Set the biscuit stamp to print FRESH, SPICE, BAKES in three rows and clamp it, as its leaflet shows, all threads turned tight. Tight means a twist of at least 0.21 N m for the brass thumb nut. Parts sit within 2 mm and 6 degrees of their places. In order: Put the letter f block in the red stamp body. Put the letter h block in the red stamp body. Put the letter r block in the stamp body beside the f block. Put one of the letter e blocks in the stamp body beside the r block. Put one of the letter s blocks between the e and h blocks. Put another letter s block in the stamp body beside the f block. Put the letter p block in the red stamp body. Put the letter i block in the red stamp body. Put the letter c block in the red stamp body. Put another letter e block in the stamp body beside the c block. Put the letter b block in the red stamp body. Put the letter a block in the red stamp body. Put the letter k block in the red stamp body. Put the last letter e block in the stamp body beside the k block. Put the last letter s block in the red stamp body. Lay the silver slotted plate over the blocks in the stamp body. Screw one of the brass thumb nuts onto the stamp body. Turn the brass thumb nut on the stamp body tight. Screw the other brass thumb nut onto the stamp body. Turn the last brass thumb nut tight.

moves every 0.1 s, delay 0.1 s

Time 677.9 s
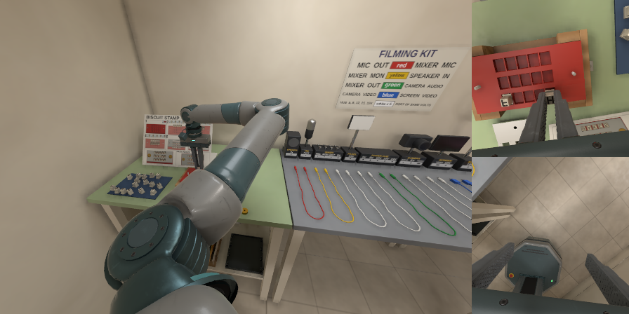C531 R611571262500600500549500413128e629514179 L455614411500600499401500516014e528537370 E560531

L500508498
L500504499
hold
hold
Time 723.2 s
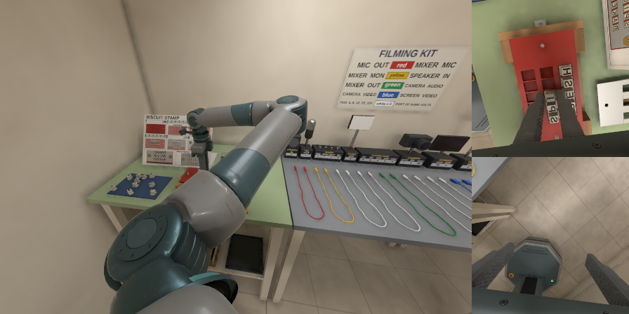C531 R611571262500600500549500413128e629514179 L464613401500600500515500599023e537532362 E560531

L458491498500480500500
L440497497500471500500
L429499496500466500500
L422499496500462500500
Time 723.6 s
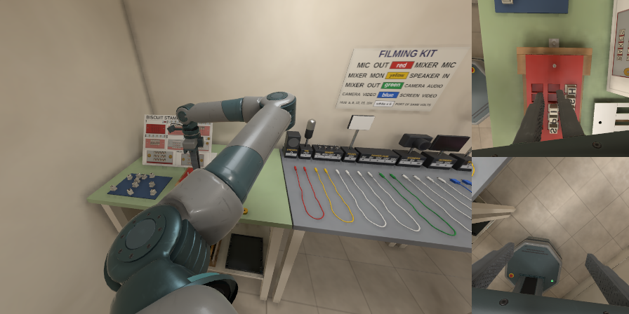C531 R610571262500600500549500413128e629514179 L452610401500600500496500600023e529532368 E560531

L420499495500461500500
L420499495500461500500
L420499495500461501500
L420500496501461501500
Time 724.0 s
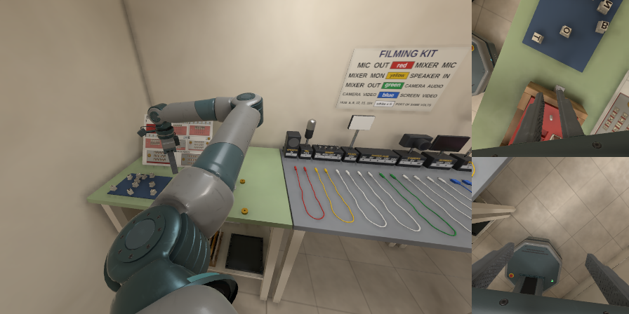C531 R611571262500600500549500413128e629514179 L426610400501600499452501588023e506534379 E560531

L420502496501461501500
L421508496501461501500
L424516495500462501500
L434525496500467501500
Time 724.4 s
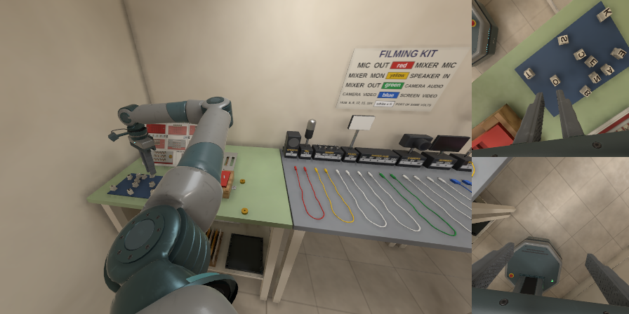C531 R611571262500600500549500413128e629514179 L399611400500600499418501557023e481538385 E560531

L447530497501474501500
L466527498501484501500
L482520498501491501500
L494510499
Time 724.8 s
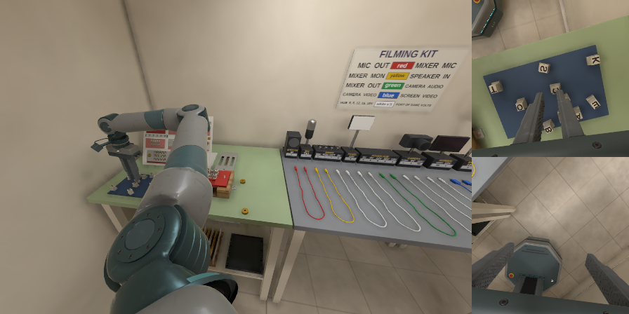C531 R611571262500600500549500413128e630514179 L379620399500600499403501526023e462545386 E560531

hold
hold
hold
L499505499501499500500
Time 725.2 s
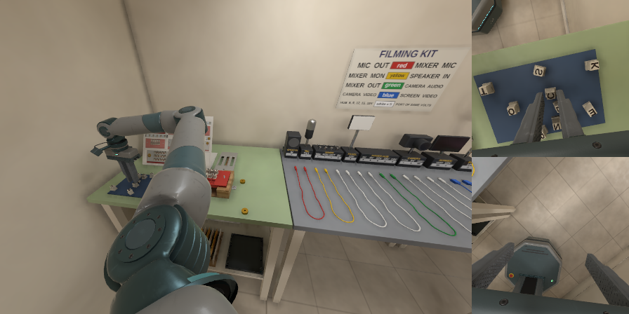C531 R611571261500600500549500413128e630514179 L377623399500600499403500523023e460546386 E560531

L499510500501498500500
L499513499
L499512499500499500500
L500508499
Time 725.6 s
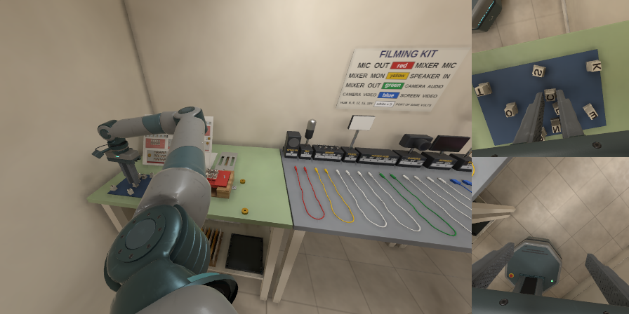C531 R611571262500600500549500413128e630514179 L377626399500600500402500521023e460546386 E560531

hold
hold
hold
L499498498500500500477
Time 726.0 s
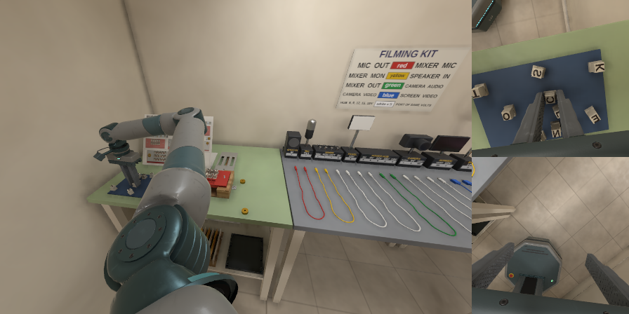C531 R611571262500600500549500413128e630514179 L377628399500600500402500521023e460547386 E560531

L499497499
hold
L500496499
L500492498
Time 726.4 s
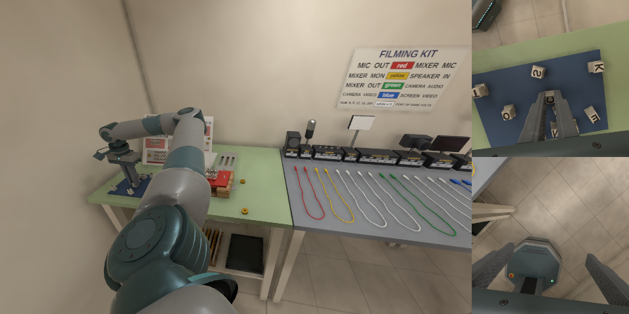C531 R611571262500600500549500413128e630514179 L377628399500600500402500521015e460547386 E560531

L500485498
L501472499
L505461499500502499500
L515454500500508500500
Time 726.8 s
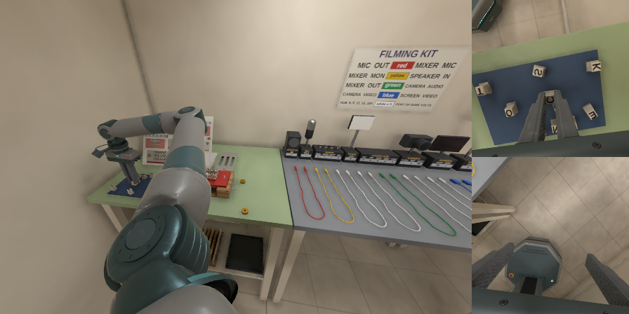C531 R611571261500600500549500413128e630514179 L377622399500600500402500521015e461545386 E560531

L529456500500516500500
L548466502500526500500
L563479502500533499500
L574490502499539499500
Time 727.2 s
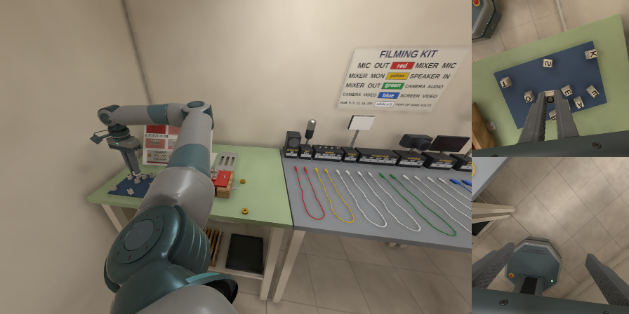C531 R611571262500600500549500413128e630514179 L386609400499600500407499536015e470541386 E560531

L578496502499541499500
L579499502499542500500
L579499502500542500500
L579499502500542499500
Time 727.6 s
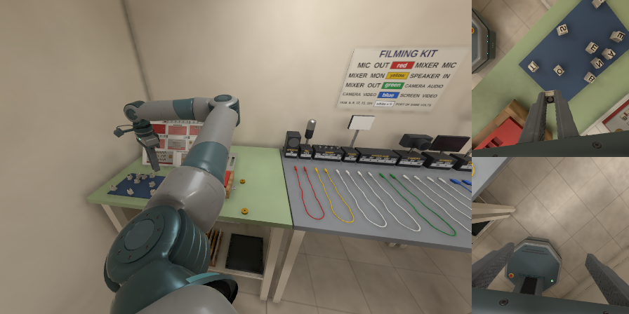C531 R611571262500600500549500413128e629514179 L415607401499600500438499579015e500534381 E560531

L578499502499542499500
L577499502499542499500
L575499502499540500500
L565501502500535500500
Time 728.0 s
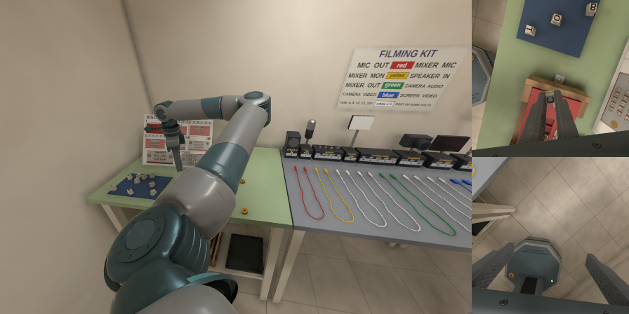C531 R611571262500600500549500413128e629514179 L441607402500600500484500599015e523531371 E560531

L552504501500528499500
L532507500500518499500
L517507499500509499500
L506505499
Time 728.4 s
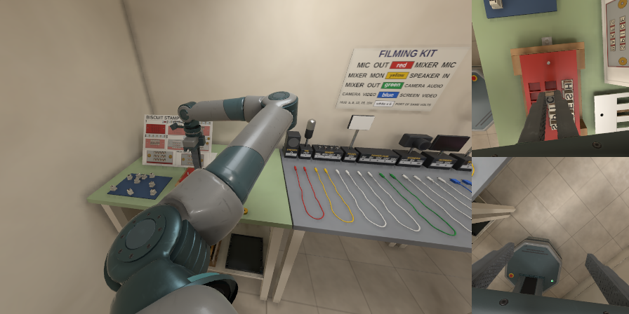C531 R611571262500600500549500413128e629514179 L457609402499600500514500599015e532531365 E560531

hold
hold
hold
L499504499
L499510499
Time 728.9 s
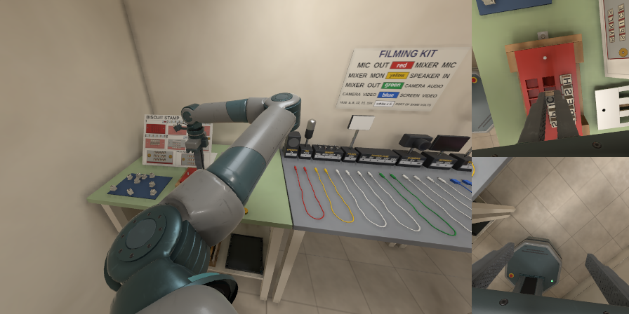C531 R611571262500600500549500413128e629514179 L459610402500600500516500599015e534532364 E560531

L499514499
L500514499
L500511498
L500508498
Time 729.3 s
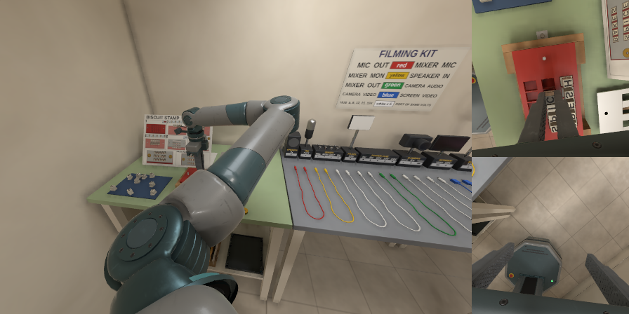C531 R611571262500600500549500413128e629514179 L459615402500600500516500599015e534535365 E560531

hold
L499502499
hold
hold
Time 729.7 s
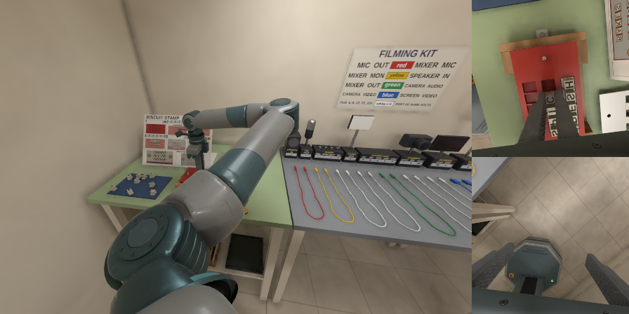C531 R611571262500600500549500413128e629514179 L459617402500600500516500599015e534536366 E560531

hold
L499498499500501500510
L499496499500501500508
L500492499
L500487499
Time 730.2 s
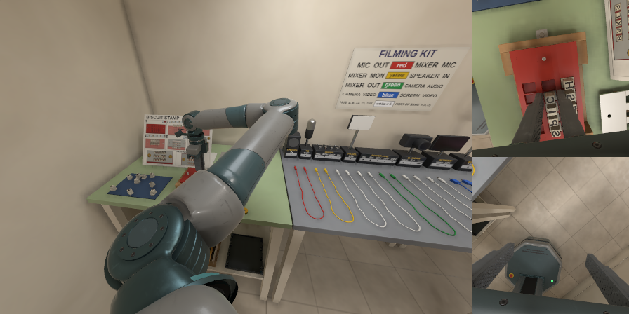C531 R611571262500600500549500413128e629514179 L459617402500600500517500599023e533535366 E560531

L497481499501501500500
L491479499501504500500
L476484499500511500500
L461491500500518500500
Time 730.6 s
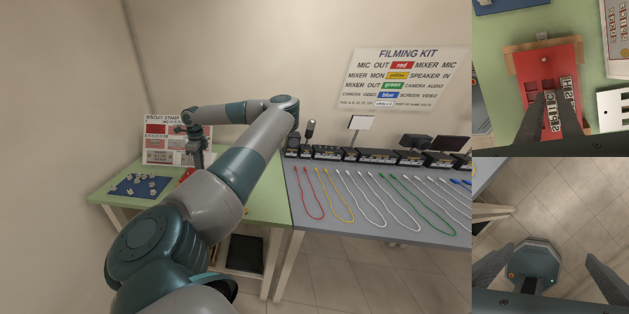C531 R611571262500600500549500413128e629514179 L458612402500600500518500598023e533532365 E560531

L443496501500526500500
L432499502500531500500
L425499502500534500500
L422499502500536500500
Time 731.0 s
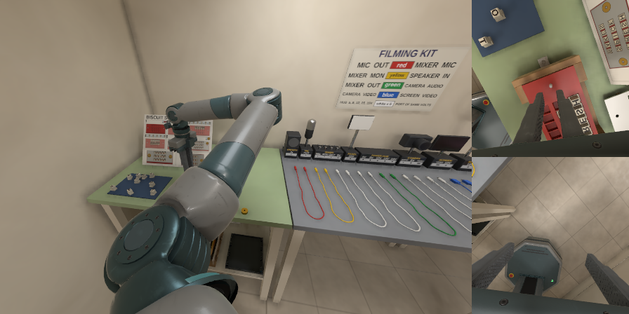C531 R611571262500600500549500413128e629514179 L442610403500600500543500590023e519529372 E560531

L422498501501536500500
L422499501501536500500
L422500501501536501500
L422503502501536501500
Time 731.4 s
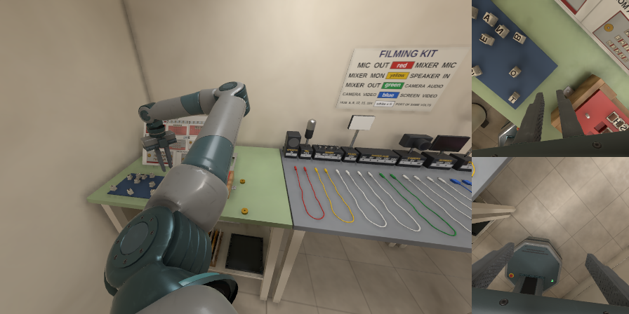C531 R611571262500600500549500413128e629514179 L416610404501600500577500564023e494526380 E560531

L423509502501536501500
L426517502501534501500
L436526501501530501500
L450530501501524500500
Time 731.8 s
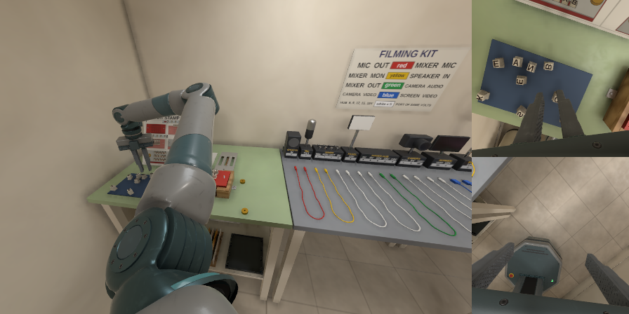C531 R611571262500600500549500413128e629514179 L389612406500600499596500527023e468528383 E560531

L468526500501515500500
L483518500501508501500
L494509500
hold
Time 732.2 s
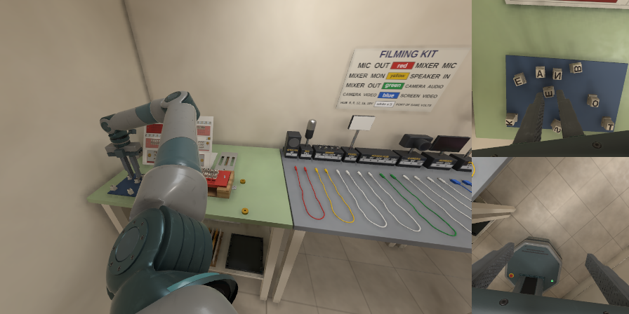C531 R611571261500600500549500413128e630514179 L376622406501600499600499505023e454534383 E560531

hold
hold
hold
L500504499
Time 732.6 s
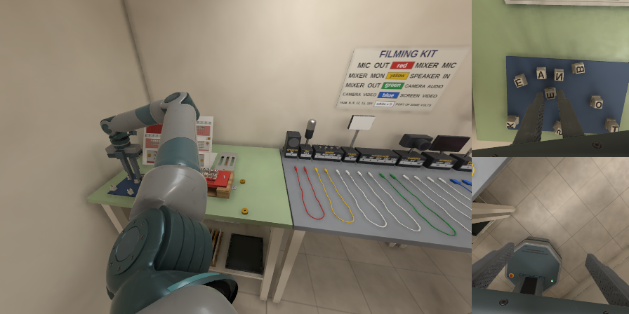C531 R611571261500600500549500413128e630514179 L375623406500600500600500504023e454534383 E560531

L500509499
L500513499
L499513499
L499508499
